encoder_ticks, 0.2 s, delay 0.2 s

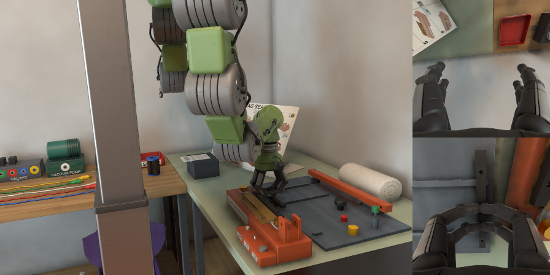R joints -51 4 25 67 140 118 9, 352 141 26, 0 0 -100, -100 -5 0, 0, tips 19 -8 130, 18 5 130, -18 6 130, -18 -6 130. L joints 80 23 61 38 129 136 42, 185 770 329, 5 25 -97, -99 12 -2, 126, tips 18 74 147, 18 -74 147, -18 -74 147, -18 74 147. Torso joints 813. Base. Camera -116 -852 472, 25 94 -22, 96 -27 -6
1467,2091,2332,2815,3645,3390,2147,0,19,-8,130,18,5,130,-18,6,130,-18,-6,130,2956,2308,2747,2475,3516,3596,2527,126,18,74,147,18,-74,147,-18,-74,147,-18,74,147,813,0,0,2048

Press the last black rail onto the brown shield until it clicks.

1479,2109,2320,2796,3653,3376,2144,0,19,-1,126,18,-4,124,-18,-2,124,-18,3,124,2955,2309,2746,2475,3515,3596,2528,126,18,74,147,18,-74,147,-18,-74,147,-18,74,147,813,0,0,2048
